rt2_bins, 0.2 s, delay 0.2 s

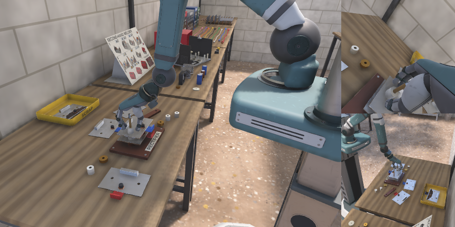R 493 168 92, 3 0 -100, 94 34 3, 36, tips 15 21 125, 24 72 126, 7 72 125. Base. Camera -23 687 552, 48 -73 -49, -83 -56 2

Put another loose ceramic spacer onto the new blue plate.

0 128 127 155 128 127 127 158 128 128 128 128 128 128 128 128 128 128 128 128
